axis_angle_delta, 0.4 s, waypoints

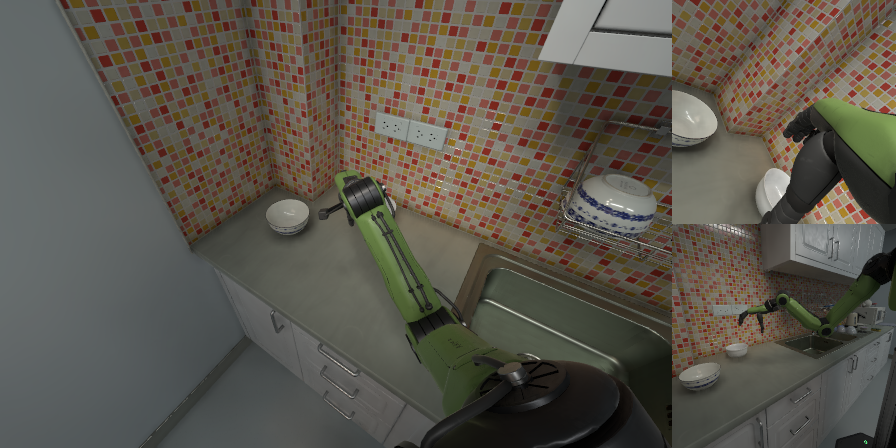R 633 -349 233, 32 -25 -91, 89 -25 38, 96, tips 15 -19 119, 21 100 125, 4 103 125, -12 104 122. Base. Head -29 43. Camera 123 -40 702, 64 -35 -68, -48 -88 0

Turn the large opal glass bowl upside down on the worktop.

position: 4.1 -6.8 -5.8; rotation: 0.56 0.12 -0.82 10.9; gripper: 7.5; thumb: 0.0 1.6 0.5; index: 0.0 -1.8 0.0; middle: 0.0 -1.9 0.0; ring: 0.0 -2.1 0.0
base: 0.0 0.0 0.1
